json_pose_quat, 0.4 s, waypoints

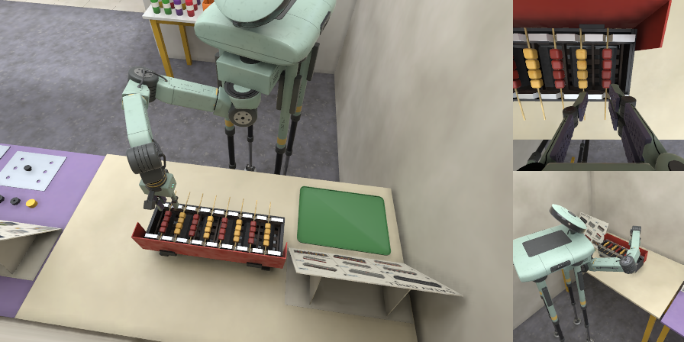R 668 -63 193, 1 0 -100, 28 -96 0, 34. Base. Camera 926 350 985, -52 -21 -83, -41 91 2
{"arm": {"position": [0.668, -0.063, 0.193], "rotation": [0.001, 0.990, 0.144, 0.003], "gripper": 0.034}, "base": [0.000, 0.000, 0.000]}

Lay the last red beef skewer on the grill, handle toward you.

{"arm": {"position": [0.623, -0.057, 0.255], "rotation": [0.001, 0.990, 0.145, 0.001]}}
